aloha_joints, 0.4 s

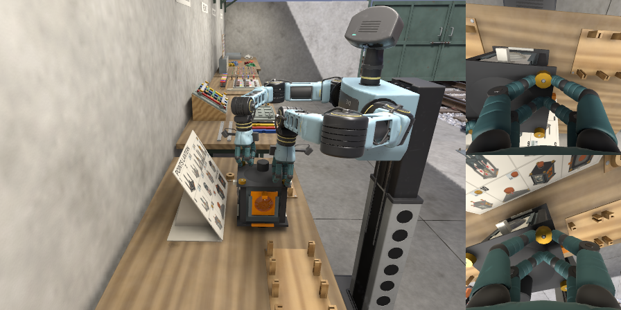R joints 88 16 -88 84 -88 91 -1, 468 -7 194, -8 2 -100, -35 -94 1, 18, tips 19 -16 130, 19 18 131, -19 5 127, -19 -5 127. L joints 104 50 -104 133 89 -81 -4, 356 135 194, 8 0 -100, -6 100 0, 17, tips 19 17 129, 19 -17 130, -19 -4 127, -19 5 126. Torso joints 738. Base. Camera 492 1059 676, 2 -92 -39, -100 -3 0
[1.812, 0.868, -1.823, 2.324, 1.558, -1.409, -0.071, 0.15, 0.019, 0.017, 0.129, 0.019, -0.017, 0.130, -0.019, -0.004, 0.127, -0.019, 0.005, 0.126, 1.533, 0.281, -1.536, 1.472, -1.535, 1.596, -0.026, 0.16, 0.019, -0.016, 0.130, 0.019, 0.018, 0.131, -0.019, 0.005, 0.127, -0.019, -0.005, 0.127, 0.738, 0.000, 0.000, 0.000]

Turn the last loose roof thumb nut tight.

[1.783, 0.877, -1.791, 2.331, 1.576, -1.370, -0.855, 0.02, 0.019, -0.009, 0.117, 0.019, 0.022, 0.105, -0.019, 0.021, 0.109, -0.019, -0.021, 0.109, 1.551, 0.288, -1.555, 1.484, -1.537, 1.521, 0.740, 0.03, 0.019, 0.009, 0.117, 0.019, -0.021, 0.105, -0.019, -0.023, 0.107, -0.019, 0.023, 0.107, 0.737, 0.000, 0.000, 0.000]
